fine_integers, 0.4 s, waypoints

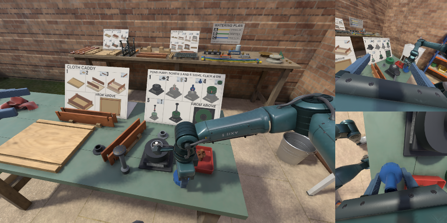R 379 -118 849, 0 0 -100, 100 -9 0, 55. L 504 316 1142, 28 -96 -7, -96 -29 2, 110. Base. Camera 115 -16 1340, 80 -15 -59, -19 -98 0
37932,-11811,84887,23214,21125,27,5522,50399,31602,114205,14837,-10869,13656,11000,0,0,0

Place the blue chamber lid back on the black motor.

41971,-9474,91694,19072,24942,102,4184,50396,31605,114203,14838,-10870,13656,11000,4,0,0
